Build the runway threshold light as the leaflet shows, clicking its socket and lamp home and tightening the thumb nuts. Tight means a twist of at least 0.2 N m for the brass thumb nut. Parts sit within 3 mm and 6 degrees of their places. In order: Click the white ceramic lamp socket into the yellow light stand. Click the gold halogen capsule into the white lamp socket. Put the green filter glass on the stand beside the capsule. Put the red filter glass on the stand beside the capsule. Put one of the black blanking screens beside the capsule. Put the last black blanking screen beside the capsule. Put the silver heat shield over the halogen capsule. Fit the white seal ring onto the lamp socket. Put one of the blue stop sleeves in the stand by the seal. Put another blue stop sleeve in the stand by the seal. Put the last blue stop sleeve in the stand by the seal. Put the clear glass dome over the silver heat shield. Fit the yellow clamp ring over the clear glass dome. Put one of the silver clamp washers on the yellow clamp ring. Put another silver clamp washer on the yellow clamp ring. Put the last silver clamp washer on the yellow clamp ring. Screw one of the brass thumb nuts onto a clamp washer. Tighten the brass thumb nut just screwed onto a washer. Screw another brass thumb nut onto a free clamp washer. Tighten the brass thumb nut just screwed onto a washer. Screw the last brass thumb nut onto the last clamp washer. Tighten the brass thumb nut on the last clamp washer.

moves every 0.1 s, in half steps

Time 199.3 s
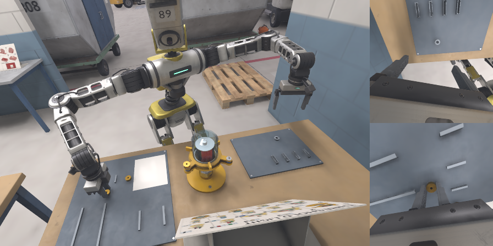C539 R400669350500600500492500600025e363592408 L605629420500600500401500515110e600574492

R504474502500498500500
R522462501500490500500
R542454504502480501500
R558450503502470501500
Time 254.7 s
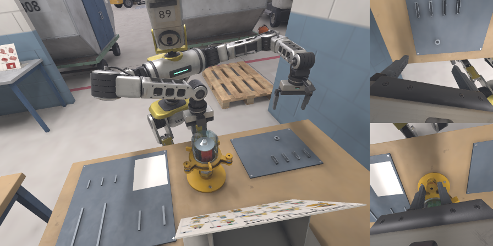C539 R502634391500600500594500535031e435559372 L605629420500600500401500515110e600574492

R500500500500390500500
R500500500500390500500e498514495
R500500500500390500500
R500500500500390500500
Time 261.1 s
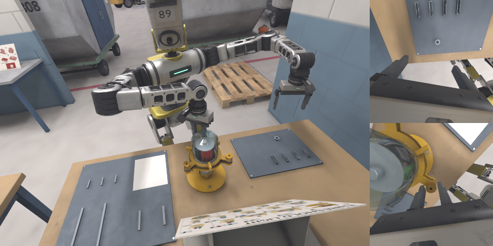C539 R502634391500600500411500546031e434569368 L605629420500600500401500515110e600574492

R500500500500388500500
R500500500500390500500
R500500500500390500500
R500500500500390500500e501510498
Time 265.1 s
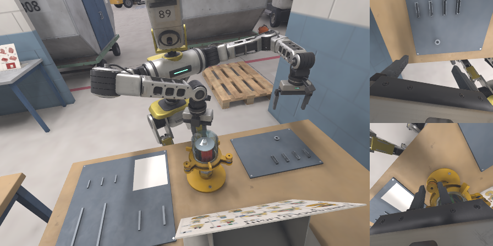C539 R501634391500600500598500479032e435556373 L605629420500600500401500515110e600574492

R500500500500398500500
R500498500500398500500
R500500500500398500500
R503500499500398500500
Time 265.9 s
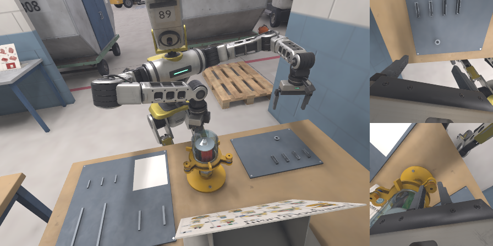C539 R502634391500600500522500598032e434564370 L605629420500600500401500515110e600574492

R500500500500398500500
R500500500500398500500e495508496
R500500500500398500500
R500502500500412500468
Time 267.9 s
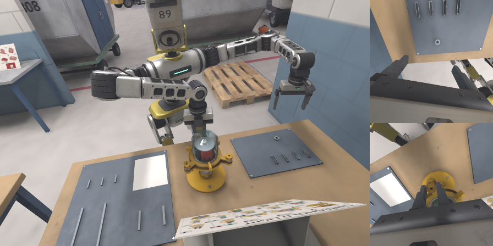C539 R502634390500600500600499497025e435558372 L605629420500600500401500515110e600574492

R497500501502548501500e503482508
R497500501502586501500
R498500499499564502500
hold
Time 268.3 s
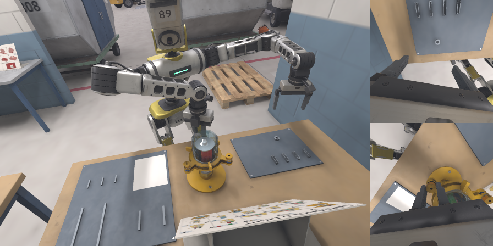C539 R502634391500600500591500458025e436555374 L605629420500600500401500515110e600574492

R498500499500508500500
hold
hold
R498500499500502500510
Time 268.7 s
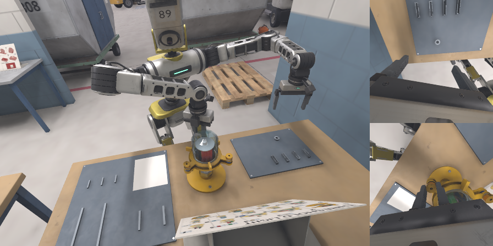C539 R502634391500600500590500457024e436555374 L605629420500600500401500515110e600574492

R498500499500502500507
hold
hold
R500496500
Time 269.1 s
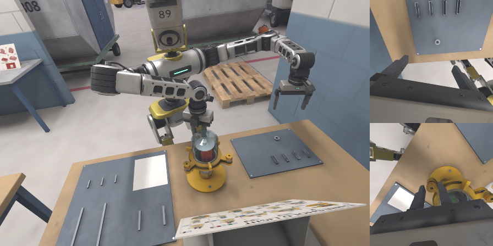C539 R502634390500600500590500456031e436555374 L605629420500600500401500515110e600574492

R500480500
R498462499
R491440496
R478426490
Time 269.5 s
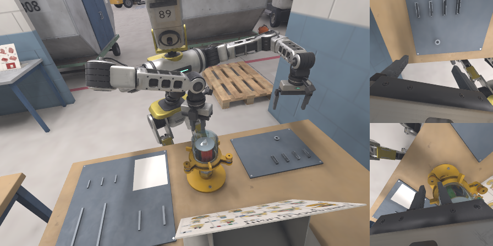C539 R500624390500600500590499456031e433552375 L605629420500600500401500515110e600574492

R456428482
R434444472
R418478462
R409510458
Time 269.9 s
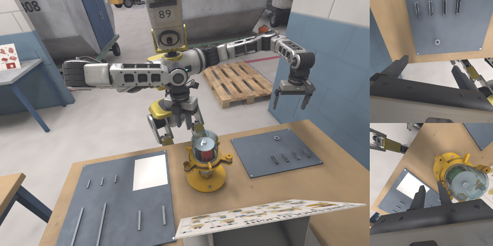C539 R485615383501600500590499456031e416551377 L605629420500600500401500515110e600574492

R407526457
R408528460
R408528460e412544523
R407530457e416546529
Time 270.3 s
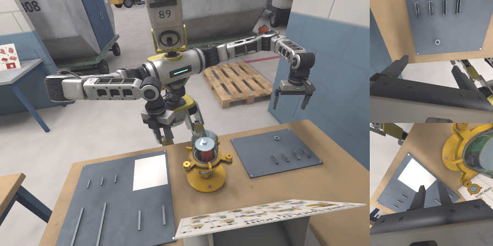C539 R464622374501600500590499457031e395561380 L605629420500600500401500515110e600574492

R407530457
R409528458499500502540
R415526461499500502540
R426522466499500502540
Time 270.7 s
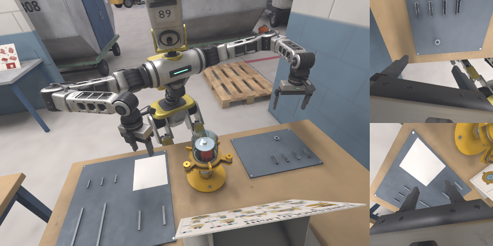C539 R445628365501600500590499457072e378573388 L605629420500600500401500515110e600574492

R443518476499500502540
R462512482500500500537
R481506489
hold
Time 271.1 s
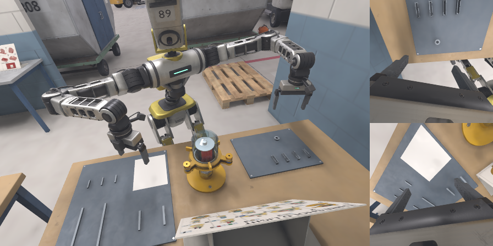C539 R438630362501600500590499457110e373580393 L605629420500600500401500515110e600574492

hold
hold
hold
hold
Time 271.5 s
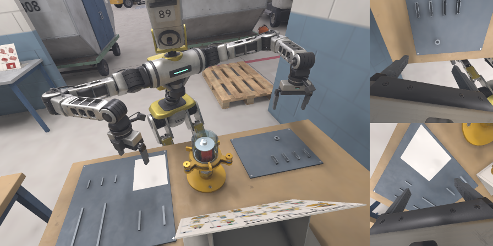C539 R438630362501600500590499457110e373580393 L605629420500600500401500515110e600574492

hold
hold
hold
hold
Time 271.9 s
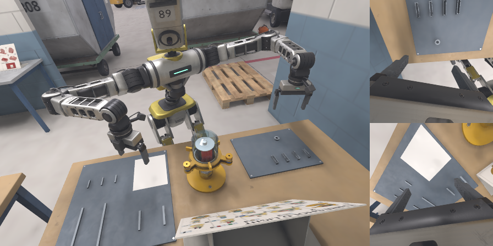C539 R438630362501600500590499457110e373580393 L605629420500600500401500515110e600574492

done
